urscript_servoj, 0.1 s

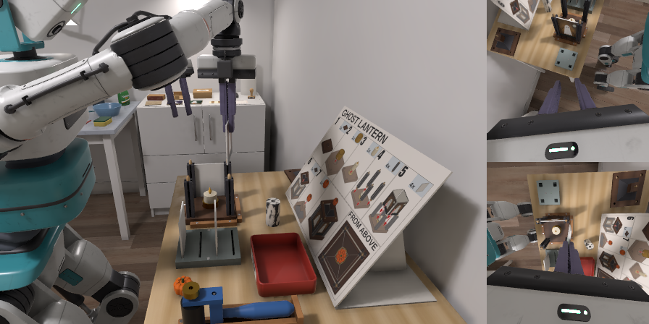R joints 112 14 -89 74 -71 102 -10, 488 -47 238, 0 0 -100, 95 -31 0, 2. L joints 81 74 -55 118 -69 92 -24, 390 253 204, 13 -39 -91, -95 -31 0, 36. Torso joints 291. Camera 353 -786 469, 21 89 -40, 97 -23 0
servoj([1.9535, 0.2399, -1.5556, 1.2846, -1.2419, 1.7755, -0.1738]) # right
rq_move(250) # right
servoj([1.4191, 1.2879, -0.9584, 2.0572, -1.1994, 1.6143, -0.4142]) # left
rq_move(183) # left
set_torso([0.291])

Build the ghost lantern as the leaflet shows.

servoj([1.9310, 0.2427, -1.5454, 1.3100, -1.2558, 1.7648, -0.2778]) # right
rq_move(254) # right
servoj([1.4189, 1.2889, -0.9582, 2.0573, -1.1990, 1.6137, -0.4150]) # left
